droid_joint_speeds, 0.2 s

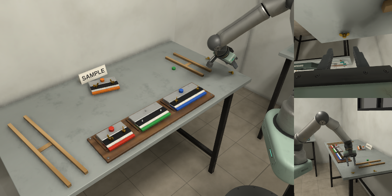R joints 88 50 53 115 -86 82 -31, 244 -445 73, -50 -47 -73, 69 -72 0, 48. Torso joints 536. Camera 481 813 768, 13 -78 -61, -99 -17 0

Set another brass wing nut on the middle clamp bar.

[0.07, 0.06, -0.15, 0.03, -0.30, -0.11, -0.05, 0.56, -0.003]
